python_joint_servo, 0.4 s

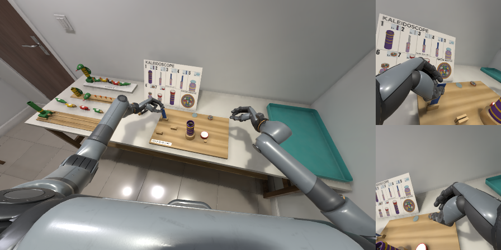R joints -2 52 -25 118 21 -28 94, 568 -192 208, 32 75 -58, 92 -39 0, 16, tips 17 31 124, 25 63 124, 6 63 125, -13 40 67. L joints 22 34 -8 70 99 -53 -13, 646 221 130, -1 -82 -57, -98 12 -16, 9, tips 17 -34 122, 25 -61 124, 6 -59 124, -13 -40 66. Torso joints 741. Base. Head 5 54. Camera 123 6 706, 58 5 -81, 9 -100 0
right.servo_j([-0.043, 0.914, -0.437, 2.062, 0.359, -0.481, 1.643])
right.gripper.move(0.016)
right.move_thumb(0.017, 0.031, 0.124)
right.move_index(0.025, 0.063, 0.124)
right.move_middle(0.006, 0.063, 0.125)
right.move_ring(-0.013, 0.040, 0.067)
left.servo_j([0.375, 0.585, -0.142, 1.228, 1.725, -0.920, -0.234])
left.gripper.move(0.009)
left.move_thumb(0.017, -0.034, 0.122)
left.move_index(0.025, -0.061, 0.124)
left.move_middle(0.006, -0.059, 0.124)
left.move_ring(-0.013, -0.040, 0.066)
torso.move(0.741)
base.move(0.000, 0.000, 0.000)
head.move(0.091, 0.943)

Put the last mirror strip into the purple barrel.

left.servo_j([0.373, 0.578, -0.146, 1.227, 1.722, -0.913, -0.238])
left.gripper.move(0.000)
left.move_thumb(0.017, -0.039, 0.123)
left.move_index(0.024, -0.053, 0.125)
left.move_middle(0.006, -0.052, 0.125)
left.move_ring(-0.013, -0.040, 0.067)
